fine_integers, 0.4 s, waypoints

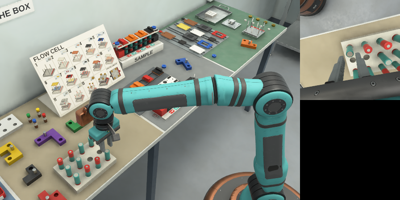R 427 604 107, 0 0 -100, -30 95 0, 27. Camera -273 859 1030, 62 -40 -68, -51 -86 3
42660,60374,10701,-4716,31049,8,2672

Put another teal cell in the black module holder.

42659,60379,6578,-4718,31052,17,2672
